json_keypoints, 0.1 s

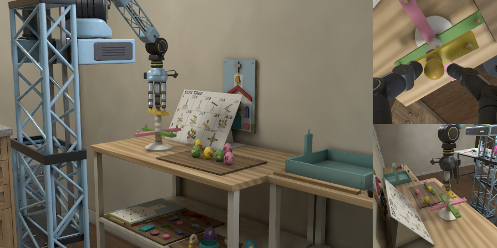R 641 475 230, 1 0 -100, -56 -83 -1, 36, tips 0 -31 176, 30 112 167, 0 29 178, -30 116 164. Camera -668 -1558 527, 58 80 -16, 81 -59 -1
{"arm": {"points": [640.1, 474.9, 350.2, 656.7, 498.6, 230.4, 625.2, 451.9, 230.1], "thumb": [0.0, -31.0, 175.6], "index": [30.3, 112.2, 167.3], "middle": [0.0, 28.7, 177.9], "ring": [-30.3, 116.1, 164.4]}}

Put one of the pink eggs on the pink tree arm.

{"arm": {"points": [642.9, 467.2, 376.9, 659.8, 492.9, 257.1, 627.7, 442.2, 256.8], "thumb": [0.0, -32.9, 176.1], "index": [30.3, 124.8, 156.8], "middle": [0.0, 30.0, 178.0], "ring": [-30.3, 120.3, 161.0]}}
